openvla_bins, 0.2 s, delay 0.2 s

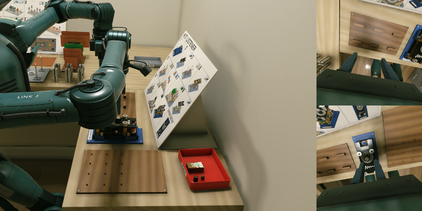R -126 7 1014, -7 88 47, 9 47 -88, 27. L -200 -126 1199, -7 89 46, 8 46 -88, 68. Base. Camera 584, 7 -89 -46

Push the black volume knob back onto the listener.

120 140 93 127 128 127 157 128 128 128 128 128 128 157 128 128 128
